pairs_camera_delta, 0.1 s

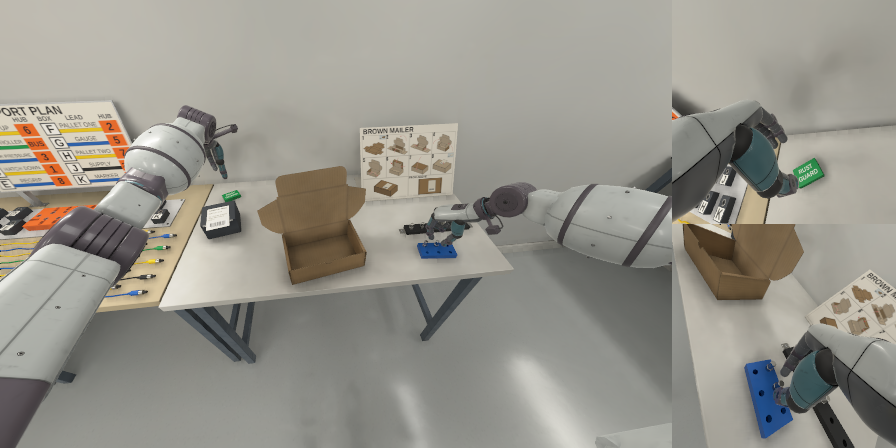R 352 49 769, 1 70 71, -73 -48 48, 11, tips 21 36 153, 23 80 155, 9 54 90. L -465 -220 906, 1 70 71, 58 58 -57, 61, tips 21 -17 153, 30 -99 154, 6 -99 154. Base. Head -7 45. Camera 1482, 0 -71 -71

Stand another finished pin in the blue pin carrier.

R: position x=+12 y=-30 z=+0 grip=+1 thumb thumb_x=+0 thumb_y=+0 thumb_z=+0 index index_x=+0 index_y=+1 index_z=+0 middle middle_x=-1 middle_y=+0 middle_z=+2 | L: position x=+0 y=+0 z=+0 grip=+1 thumb thumb_x=+0 thumb_y=+0 thumb_z=+0 index index_x=+0 index_y=+0 index_z=+0 | base forward=+0 left=+0 turn_left=+0.0
